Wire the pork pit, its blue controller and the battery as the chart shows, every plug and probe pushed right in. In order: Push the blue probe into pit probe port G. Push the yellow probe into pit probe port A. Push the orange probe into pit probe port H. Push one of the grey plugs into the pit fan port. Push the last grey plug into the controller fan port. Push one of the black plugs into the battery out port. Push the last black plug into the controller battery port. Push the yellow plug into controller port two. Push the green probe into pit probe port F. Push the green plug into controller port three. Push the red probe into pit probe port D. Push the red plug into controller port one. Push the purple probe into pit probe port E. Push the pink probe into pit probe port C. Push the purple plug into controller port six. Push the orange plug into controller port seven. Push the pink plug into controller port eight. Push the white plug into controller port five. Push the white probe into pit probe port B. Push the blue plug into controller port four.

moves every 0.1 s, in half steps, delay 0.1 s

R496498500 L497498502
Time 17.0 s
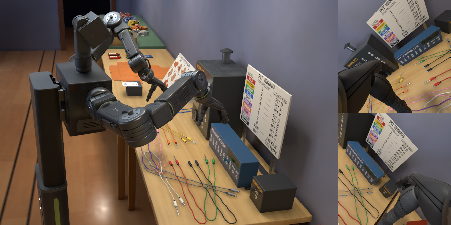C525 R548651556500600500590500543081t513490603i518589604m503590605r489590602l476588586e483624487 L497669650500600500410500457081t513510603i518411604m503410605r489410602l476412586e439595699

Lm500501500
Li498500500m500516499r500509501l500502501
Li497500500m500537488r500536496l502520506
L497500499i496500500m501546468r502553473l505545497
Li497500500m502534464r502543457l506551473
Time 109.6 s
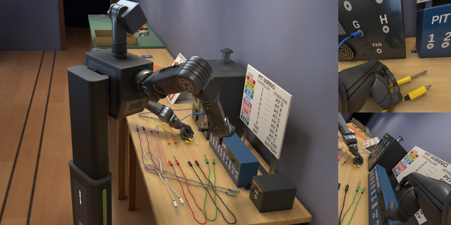C525 R568689593513594532535466587013t514522591i514558591m506537562r491534556l482533550e525596528 L543751700532586461423500436005t515473591i515448592m506464559r492466553l482466548e444681720

Lt500503500i500497500m500500503r500500502l500500501
L497498499t499505500i499497500l500500501
Lt499506500r500500502l501501502
Li500499500
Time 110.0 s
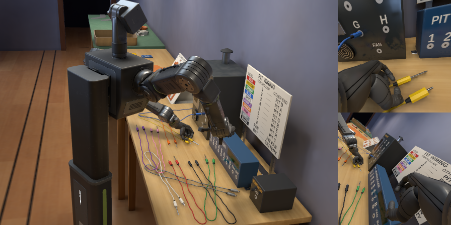C525 R568689593513594532535466587013t514522591i514558591m506537562r491534556l482533550e525596528 L543751700532586461423500436011t514478591i514445592m506464562r492466555l482467549e444681720

Lt499504500i500498500
hold
hold
Lt500501500
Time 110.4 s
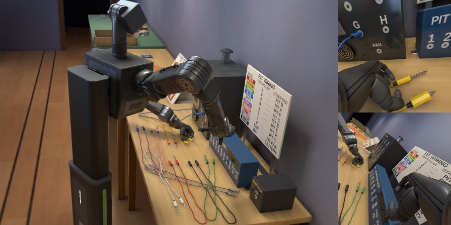C525 R568689593513594532535466587013t514522591i514558591m506537562r491534556l482533550e525596528 L543751700532586461423500436016t514481590i514443592m506464562r492466556l482467550e444681720

hold
Lt500499500
hold
Lt500498500
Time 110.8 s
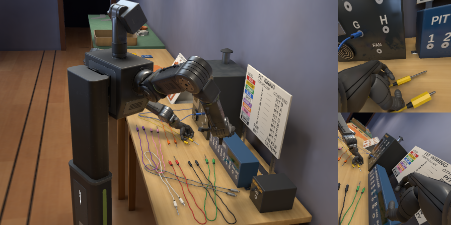C525 R568689593513594532535466587013t514522591i514558591m506537562r491534556l482533550e525596528 L543751700532586461423500436015t514481591i514443592m506464562r492466556l482467550e444681720

hold
hold
Lt500499500
hold
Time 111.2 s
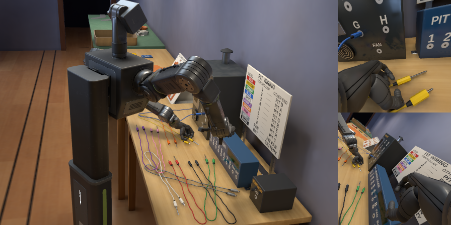C525 R568689593513594532535466587013t514522591i514558591m506537562r491534556l482533550e525596528 L543751700532586461423500436014t514480591i514443592m506464562r492466556l482467550e444681720

hold
hold
hold
L501498497
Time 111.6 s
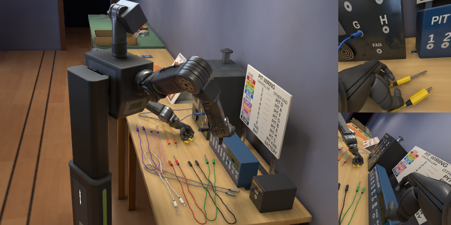C525 R568689593513594532535466587013t514522591i514558591m506537562r491534556l482533550e525596528 L542751700532586461423500436013t514479591i514443592m506464562r492466556l482467550e444681720

L501500495500502500500t501499500
L506500491
L509502488502504499500
L511502487
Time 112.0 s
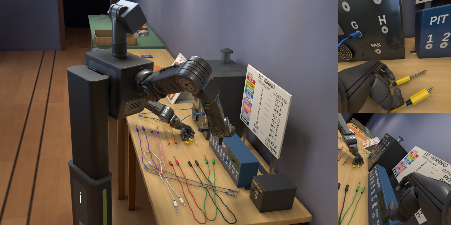C525 R568689593513594532535466587013t514522591i514558591m506537562r491534556l482533550e525596528 L544751699531586461422500437013t515478591i514443591m506464562r492466556l482467550e446681720

L507502489
L503502493500502500500
Li499499500
Lt499500500
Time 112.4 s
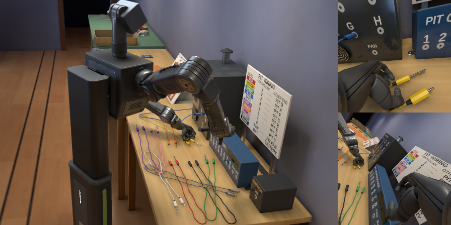C525 R568689593513594532535466587013t514522591i514558591m506537562r491534556l482533550e525596528 L545751698531587461421500438012t515478590i514443591m506464562r492466556l482467550e447681719

Lt499501500
hold
Li499499501
hold
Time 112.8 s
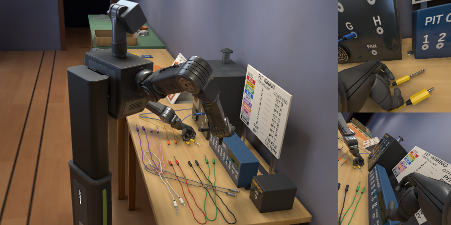C525 R568689593513594532535466587013t514522591i514558591m506537562r491534556l482533550e525596528 L545751698531587461421500439013t514478590i514443591m506464562r492466556l482467550e447681719

hold
Lt500496501i500504501
L497500499
Li500505500
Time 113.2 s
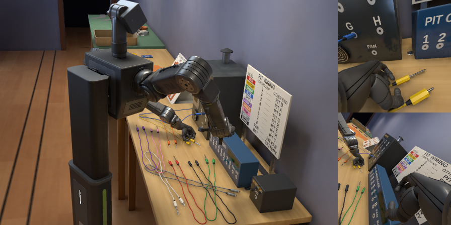C525 R568689593513594532535466587013t514522591i514558591m506537562r491534556l482533550e525596528 L545751698531587461421500439009t515476591i514445592m506464562r492466556l482467550e447681719

Lt500497500i501505500
Li501505500
Lt500498500i501505500
L498500501t499497500i500505500
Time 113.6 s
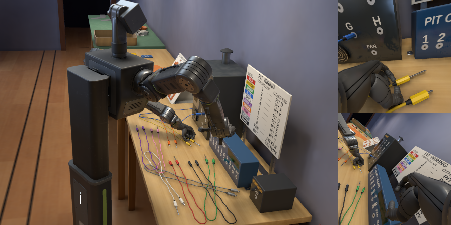C525 R568689593513594532535466587013t514522591i514558591m506537562r491534556l482533550e525596528 L545751698531587460421500439004t515474591i516451592m506464562r492466556l482467550e447681719

Li500505500
Lt500501500i500501500
Lt500497499i501504498m500500499r500500499l500500499
Lt500494498i501506497m500500497r500500497l500500498
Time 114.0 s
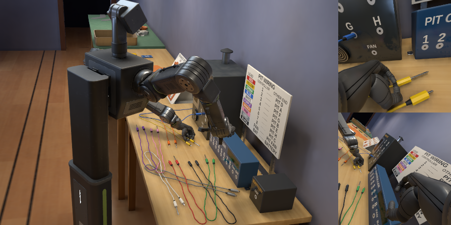C525 R568689593513594532535466587013t514522591i514558591m506537562r491534556l482533550e525596528 L545751698531587461421500438001t515473590i516454592m506464562r492466555l482467550e447681719

Lt500495498
Lt500494498m500500497l501500498
Lm500500497r500500498l501500498
Lr500500498
Lm500500497r500500498l500500498
L498496501t501490495i502510494r500500498l500500498
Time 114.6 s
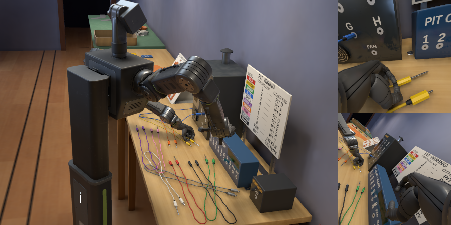C525 R568689593513594532535466587013t514522591i514558591m506537562r491534556l482533550e525596528 L545751698531587461421500438001t515472591i516454592m506463557r492466551l483467547e447681719

L500490500497502502500t501489494
L502474499492504502500t501489494i502511493m500499499r499499499l500499499e514470522
L503458498486506504500t501491496i501508495m500499499r499499499l500499499
L501444497481508507500t501493498i501506497m500499498r500499498l500499499
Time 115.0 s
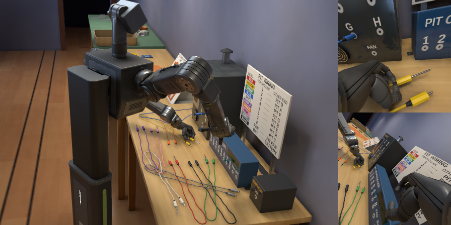C525 R569689593513594532535466587013t514522591i514558591m506537562r491534556l482533550e525596528 L545749697530586458420498439000t515470589i517457591m506463555r492466550l482467545e448678722

L502434499477506509500t501492497i501508496l500499499
L498422501475502513500t501490495i500510494l500499499
L492410507473492517500t502488494i500512492r500499499l500499499
L484394512471482522500t502486493i502513491e501410544
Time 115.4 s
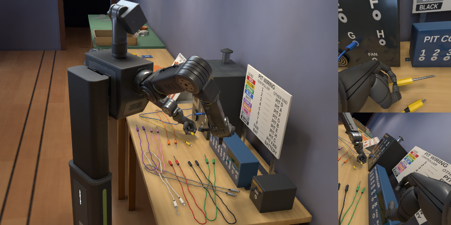C525 R568689593513594532535466587013t514522591i514558591m506537562r491534556l482533550e525596528 L546738697524581447420486442000t514469589i517457591m506462553r492465548l482465544e450667728

L478380518470470528500t503486493i503513491e491410543
L472370527471460529500t503486492i503513490e483412541
L469368533474454530500t503485491i503514489e475418536
L468368540477450528500t503484491e472422531
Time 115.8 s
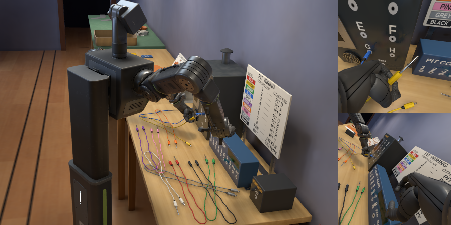C525 R568689593513594532535466587013t514522591i514558591m506537562r491534556l482533550e525596528 L542719700524575439434466433000t514467589i516460591m506462553r492464547l482465543e448653735

L469368545479448527500i503513489e473426526
L470370551481446523500r499499499e471426522
L472374557483442522500
L476382561485438518500
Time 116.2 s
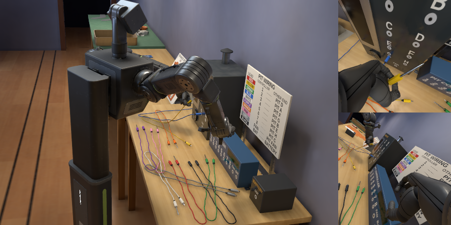C525 R568689593513594532535466587013t514522591i514558591m506537562r491534556l482533550e525596528 L538698708532572438463450422000t514466590i516459591m506462553r491464547l482465543e443641739

L483392564488436514500
L490414565493434511500
L500440558495434508500
L509466549499442503500e514476496
